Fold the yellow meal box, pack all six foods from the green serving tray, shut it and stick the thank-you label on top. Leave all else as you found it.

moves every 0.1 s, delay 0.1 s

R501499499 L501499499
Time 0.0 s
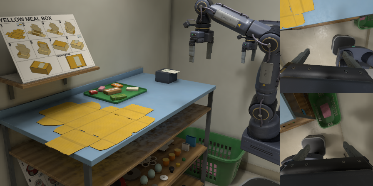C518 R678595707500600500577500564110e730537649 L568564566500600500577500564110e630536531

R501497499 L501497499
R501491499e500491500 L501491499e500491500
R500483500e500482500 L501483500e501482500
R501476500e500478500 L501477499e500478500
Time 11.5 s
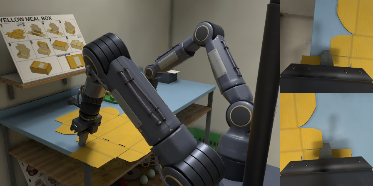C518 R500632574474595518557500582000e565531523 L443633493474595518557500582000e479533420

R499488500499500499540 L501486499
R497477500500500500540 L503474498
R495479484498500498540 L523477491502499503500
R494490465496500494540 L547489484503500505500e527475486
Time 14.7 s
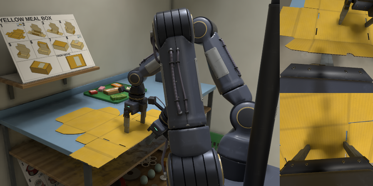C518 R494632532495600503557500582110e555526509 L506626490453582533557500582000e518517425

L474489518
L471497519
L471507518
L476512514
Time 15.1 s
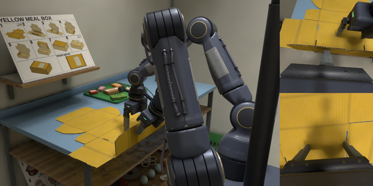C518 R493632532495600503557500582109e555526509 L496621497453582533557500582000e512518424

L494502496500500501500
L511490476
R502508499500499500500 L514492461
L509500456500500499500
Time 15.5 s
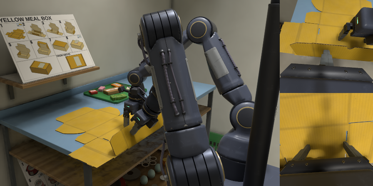C518 R493632532495600503557500582109e555526509 L493622496453582533557500582000e511517423

L502506461499500494500
L498510467497501487500
L495514474495501481500
L491514481495501480500
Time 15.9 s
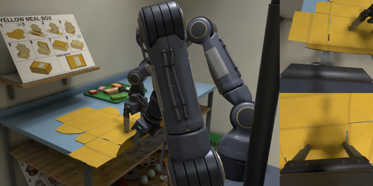C518 R493632532495600503557500582109e555526509 L494623479462587532558495582000e509514409

L483509491497501484500
L477504500499501490500
L475501508499501493500
L475500516499501494500
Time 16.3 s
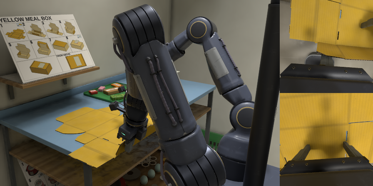C518 R493632532495600503557500582109e555526509 L487628474484595528556486581000e496517403

L480500523500501494500
L488500527500501495500
L496499530498501495500
L504500531496501495500
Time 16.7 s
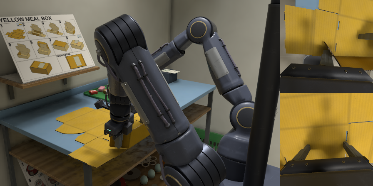C518 R493632532495600503557500582109e555526509 L479628484493596527556481581000e487522407

L511502528494501496500
L518503524492501497500e497514531
L525504517491501498500
L527505511491501498500
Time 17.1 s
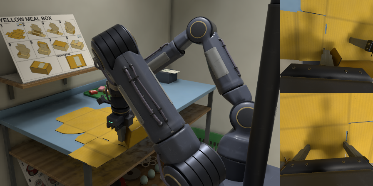C518 R493632532495600503557500582109e555526509 L483629496500598518556485581000e484529419

L520503505
L510501501
L504500499500500500500
L500499499
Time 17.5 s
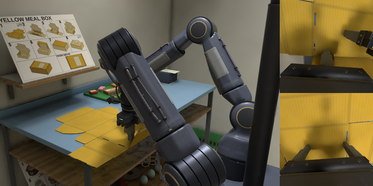C518 R493632532495600503557500582109e555526509 L491630498502600510557491582000e486531426

L487494495504500501500
L474488490508499502500
L474487481510499503500
L481487473511499503500
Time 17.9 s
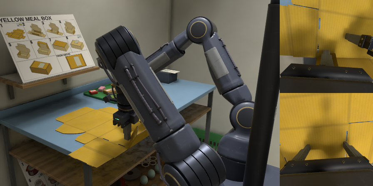C518 R493632532495600503557500582109e555526509 L485628497500599515556487582000e485529421

L489485467508499504500
L496485466504499504500
L500491478501499503500
hold
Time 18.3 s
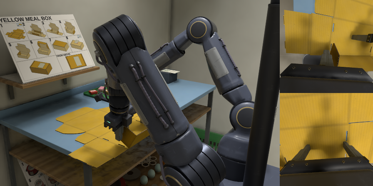C518 R493632532495600503557500582109e555526509 L480621483494596527556480580000e488521403

hold
L501500500500500500500
hold
hold
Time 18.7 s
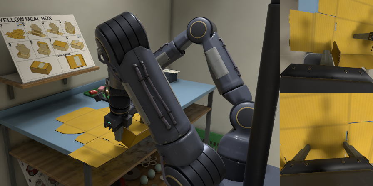C518 R493632532495600503557500582109e555526509 L480621482493596527556481581000e489520401

hold
hold
R504499498500500500500 L479490500506500496500
R510491494 L458481501513500491500
R521490485500500500500 L450477500515501490500
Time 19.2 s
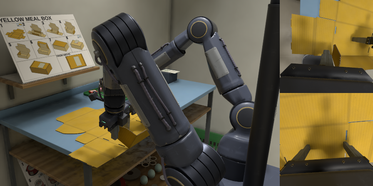C518 R494632532496600503558500582110e555526509 L473618482497594533555474579000e487521399

R532496478499500499500 L450477501516501490500
R529504480 L453482506516500488500e466526479
R521509486500500500500 L452489512518500487500
R511509493504500506500 L455501521520500486500
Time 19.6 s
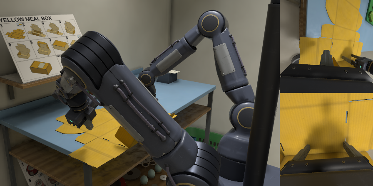C518 R506632523496600502558500582110e563521505 L451609484514583555548446569000e475529387

R504507498509500512500 L459511530521499484500
R501506500511501515500 L466518535520499483500
R501506500511500516500 L468522537520499483500
R501506500510500515500 L470521536520499484500
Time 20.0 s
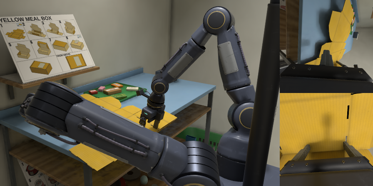C518 R507635523478596516558500581110e567517501 L434615497531557576531418549000e455553387

R500505499509500514500 L472521536519498484500
R500503499505500508500 L489514536512499490500
R501501499502500503500 L509506538
L519500540
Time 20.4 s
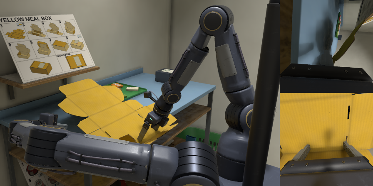C518 R507636522463589526558500582110e562515487 L425622513538532587513405529000e446581398

R500500501 L519501537
R495493504497500496500 L512501524500499500500
R488483509494500492500 L506500509
R478476517495500494500
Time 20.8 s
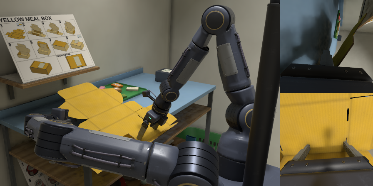C518 R506634523467591524558499582110e564515490 L430622525537532587513405529000e448583409

R470476522 L501498500
R472489519
R481505513501500501500 L502497499
R491515506 L509484494501502499500
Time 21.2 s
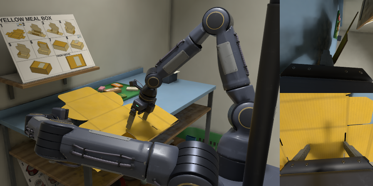C518 R494628532470593521558500582110e567518502 L430622525537532587513405529000e448583409

R498519501 L516469488503504499500
R501516499 L522464484503505499500
R501513499 L527467482503505498500e500483475
L532472479503505498500e501484472
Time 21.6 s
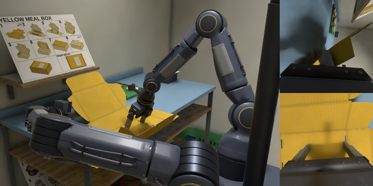C518 R492632533469592522558500582110e562520503 L438610520543529586513404525000e448577403

L535478477502506499500e502486471
L537484476502505499500e503487472
L537490476502504499500e504489472
L537497476501503499500e504493472
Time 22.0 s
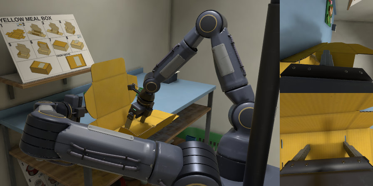C518 R492632533469592522558500582110e561520503 L453602509548525584513403521000e449570390

L536503476e504496473
L523504484
hold
hold
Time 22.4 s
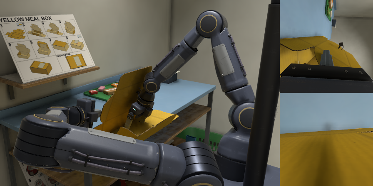C518 R492632533469592522558500582110e562520503 L464602501550524583513403520000e450567379

hold
L484497514500501500500
L467496527
L459504533498499501500
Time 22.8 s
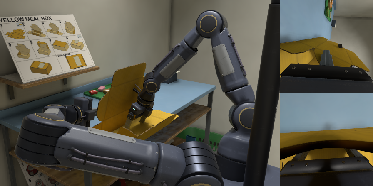C518 R492632533469592522558500582110e561520503 L459601506551524583513403520000e450568382

L460513530497496502500
L461521527498494502500
L463528522497493502500
L465532508497494501500
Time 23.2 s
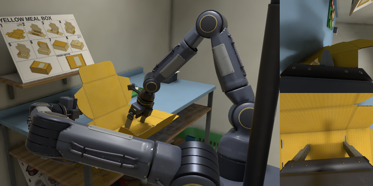C518 R492632533469592522558500582110e562520503 L442608518546527585514404524000e448574398

L468532494496495502500
L480528482493499504500
L497522476490505507500
L511521474484510510500
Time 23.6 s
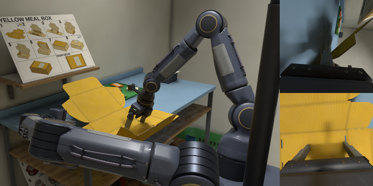C518 R492632533469592522558500582110e562520503 L431621515542537583517407532000e447579402

L522521475480513512500
L529515482484510510500
L531506488491504506500
L528498488495499505500
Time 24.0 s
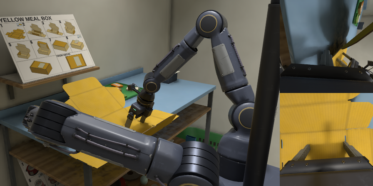C518 R492632533469592522558500582110e562520503 L440628505545560566536420549000e450569403

L530496487497497506500e510471480
L532496490497496507500e513470484
L534496497496495508500e516469493
L534497506496495509500e519469503
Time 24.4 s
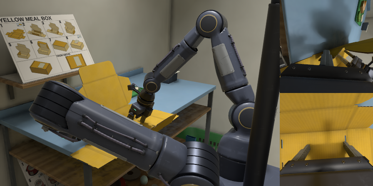C518 R493632533469592522557500582110e562520503 L450624499534567566540426555000e454555395

L534497515497495509500
L533501523496495510500
L523502524496494512500
L516502523495494514500
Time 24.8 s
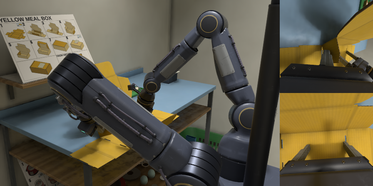C518 R493632533469592522558500582109e562520503 L462623505518575564546436562000e464542399

L511505523495494515500
L506509525495494516500
L501512523495495515500
L499508515497497509500
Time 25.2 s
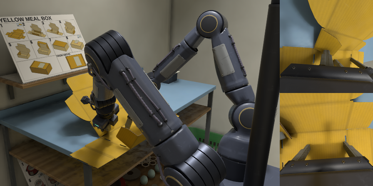C518 R493632533469592522558500582109e562520503 L466626515495581559553452570000e480531418

L499504506
L498501502
L499499499501500499500
L498490489503502493500
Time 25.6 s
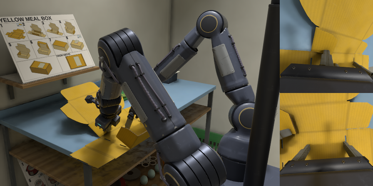C518 R493632533469592522558500582109e562520503 L466628518490581557554456572000e486530426

L496481479504504487500
L491481475505506484500
L487486476506507484500
L480489477504507486500
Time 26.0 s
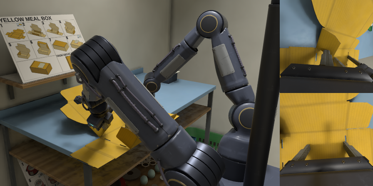C518 R493632533469592522558500582109e562520503 L463622509508578562548442566000e473534410

L479491478501507490500
L495495480492504500500
L513498479482502510500
L524497478476501516500
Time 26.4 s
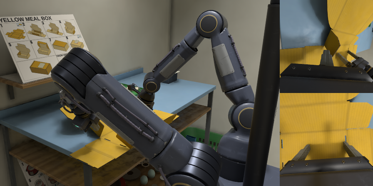C518 R493632533469592522558500582109e562520503 L458619500518581556549443566000e466539399

L523497478476499517500
L514497486485499511500
L505498494494500505500
hold
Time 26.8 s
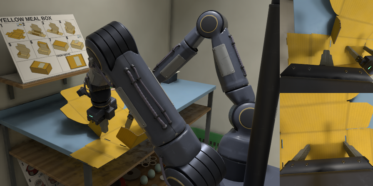C518 R493632533469592522558500582109e562520503 L466618492501595532557473577000e482526407

L500500500
R501505499499500499460 L501499501499500500540
R505487498498501497460 L505496506494500504540
R511466499497501495460 L510493512488499509540
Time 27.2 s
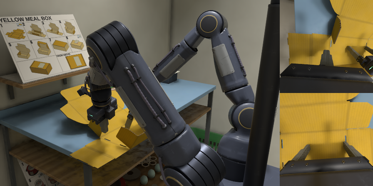C518 R493631533470593521558500582110e562520503 L466618493500596529558476578000e483525408

R522457507497501496500 L515492518487499510540
R532464516497500497500 L517496521488500509540
R537471522498500497460 L520504526492500506540
R540475523498500497460 L523510530497500503540
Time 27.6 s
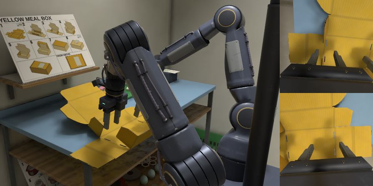C518 R503615538476595517558500581077e577517503 L472616501487598511559499581055e491526422

R543480517498500499460 L523515528500500501540
R546485508498500500460 L519519523501500500533
R546495491497500501460 L511525514
R544505476496500503465 L504529505e495513514
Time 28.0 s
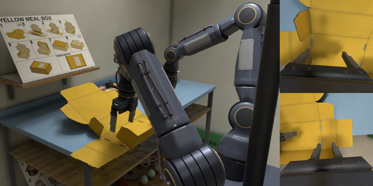C518 R523607543476596514558502581028e594515501 L481623513486598510559500581110e495531435

R543509470496501504500 L501526499
R541511470496501504500 L500521498
R531519477497500504500 L500511499
R518528487497500503500
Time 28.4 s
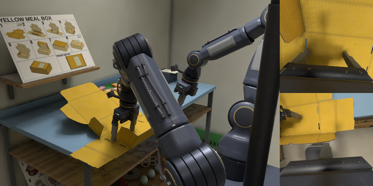C518 R541612531470595509558511580000e613515491 L482632514485598511559500581110e494535440

R499537502
R486538513499500500500
R487525512
hold
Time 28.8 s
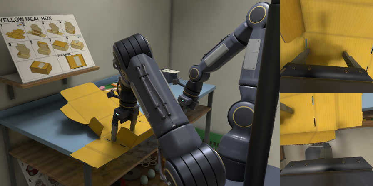C518 R540627533469595506558514580000e604514497 L482632514486598511559500581110e494535440

hold
L500507499
hold
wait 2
R499500500
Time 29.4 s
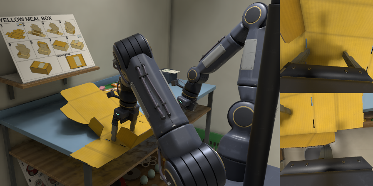C518 R539628533468595506558514580000e601514499 L482632514485598511559500581110e494535440

hold
hold
hold
R492499510499500500500
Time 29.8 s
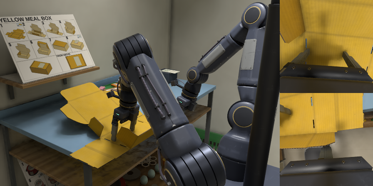C518 R539628534468595506558514580000e600514499 L482632514485598511559500581110e494535440

R483499520498500499500
R476500521497500498500
R474500516496500498500
R471499509495500498500
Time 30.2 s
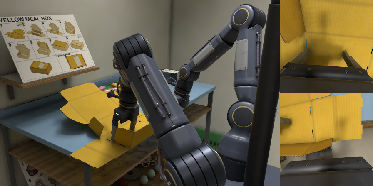C518 R531628541470595503558516580000e593516504 L482632514485598511559500581110e494535440

R470499503495499498500e471505510
R470500494496499497500
R472500486497499495500
R477501479499499493500
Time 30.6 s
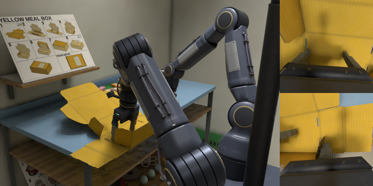C518 R519628541475597495558519579000e580518509 L482632514485598511559500581110e494535440

R483503475500499491500
R492504471501499490500
R500504472501499491500
R503503480
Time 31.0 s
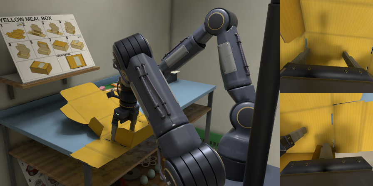C518 R513629530489599495559510580000e570518505 L482632514485598511559500581110e494535440

R503501490500500499500
R503500496
R501499500
R500494514500500504500
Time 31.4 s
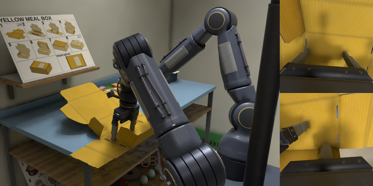C518 R513630526491600495559509580000e569518503 L482632514485598511559500581110e494535440

R501488529499501508500
R511487532499501511500
R521488529499501512500
R524490528499501509500
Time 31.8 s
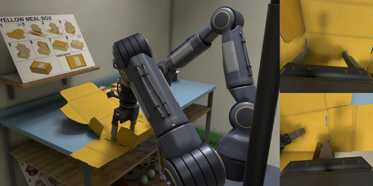C518 R517626538479598494558517579000e576518506 L482632514485598511559500581110e494535440

R518493528498500505500
R500498534494499503500
R483502542489499503500
R473505545486498503500
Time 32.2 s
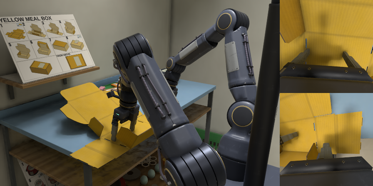C518 R520624552471595487556528578000e582519512 L482632514485598511559500581110e494535440

R472505543487498502500
R469506541488498502500
R467507535488498502500
R469507528490498502500
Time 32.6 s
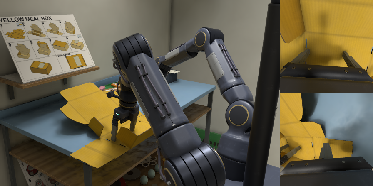C518 R507626571469589467553545572000e567537530 L482632514485598511559500581110e494535440

R469507523492498502500
R476505516494499502500
R489502506
hold
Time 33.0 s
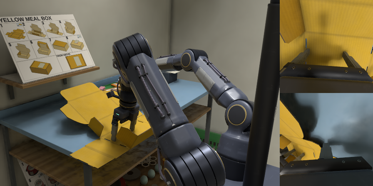C518 R496629580468584456550555567000e556559541 L482632514486598511559500581110e494535440

hold
hold
R490505484488500509500
R483509471478500517500
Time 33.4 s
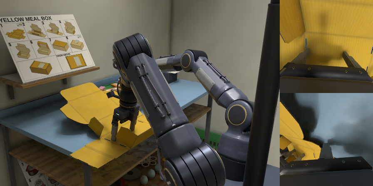C518 R496629579466582455549557566000e556560542 L482632514485598511559500581110e494535440

R493502474483501514500
R504491477494503508500
R511484478502505504500
R512484475507505502500
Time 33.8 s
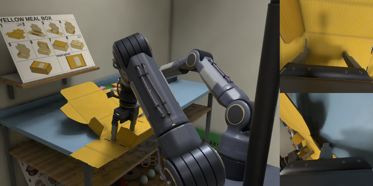C518 R495629570451565442539576552000e562561545 L482632514485598511559500581110e494535440

R507484472510506501500
R502486471510506500500e514456471
R495489471512506499500
R490495472513507499500
